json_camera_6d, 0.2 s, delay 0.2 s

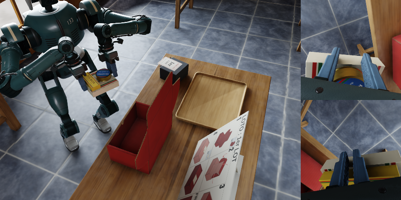R -303 -58 1160, 21 80 56, -50 -40 77, 9. L -181 -131 1225, 14 83 53, 57 37 -73, 38. Base. Camera 925, -4 -70 -71
{"right": {"position": [-0.303, -0.058, 1.160], "rotation": [-0.840, 0.442, -0.315, -0.500, -0.405, 0.765], "gripper": 0.009}, "left": {"position": [-0.181, -0.131, 1.225], "rotation": [0.810, -0.405, 0.424, 0.569, 0.373, -0.733], "gripper": 0.038}, "base": [0.000, 0.000, 0.000]}

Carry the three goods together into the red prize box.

{"right": {"position": [-0.296, -0.065, 1.163], "rotation": [-0.829, 0.476, -0.293, -0.502, -0.402, 0.766], "gripper": 0.010}, "left": {"position": [-0.189, -0.128, 1.220], "rotation": [0.821, -0.368, 0.438, 0.561, 0.373, -0.739], "gripper": 0.038}, "base": [0.007, -0.029, 0.032]}
